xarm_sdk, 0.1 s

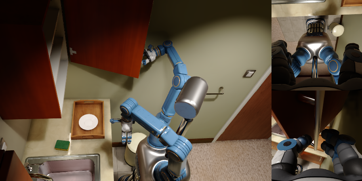R 167 -515 563, 92 23 -32, 24 -97 0, 18, tips 0 -22 115, 16 18 117, -15 20 117. L 306 -34 451, 0 0 -100, 0 -100 0, 115, tips 0 72 116, 15 -71 117, -15 -71 117. Camera 472 614 1532, -18 -65 -74, -98 14 13
right.set_servo_cartesian([167.2, -515.4, 562.6, 179.7, -71.2, 14.3])
right.set_gripper_position(134)
right.move_thumb(0.0, -21.6, 115.4)
right.move_index(15.8, 17.8, 117.2)
right.move_middle(-15.4, 20.4, 116.8)
left.set_servo_cartesian([305.9, -34.3, 451.3, 180.0, -0.1, 0.0])
left.set_gripper_position(850)
left.move_thumb(0.0, 72.0, 115.6)
left.move_index(15.2, -70.7, 117.3)
left.move_middle(-15.2, -70.7, 117.3)

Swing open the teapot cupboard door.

right.set_servo_cartesian([169.3, -515.8, 562.1, 179.9, -71.1, 14.2])
right.set_gripper_position(130)
right.move_thumb(0.0, -20.6, 115.8)
right.move_index(14.8, 18.8, 117.2)
right.move_middle(-15.4, 18.4, 116.9)
left.set_servo_cartesian([307.8, -34.5, 450.9, 180.0, 0.0, 0.0])
